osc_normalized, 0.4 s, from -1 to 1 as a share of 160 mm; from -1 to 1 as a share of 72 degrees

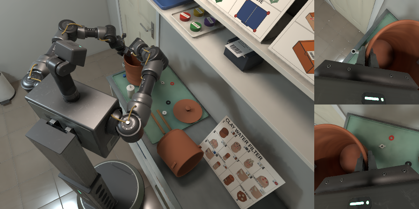R 702 -20 192, 50 -4 -87, -9 -100 0, 10. L 720 169 192, 50 -5 -87, -11 -99 0, 10. Base. Camera -307 -568 1317, 52 26 -81, 45 -89 1

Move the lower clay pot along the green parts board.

[0.002, -0.001, -0.116, 0.000, 0.000, 0.000, 1.00, 0.000, -0.001, -0.114, 0.000, 0.000, 0.000, 1.00, 0.000, 0.000, 0.000]
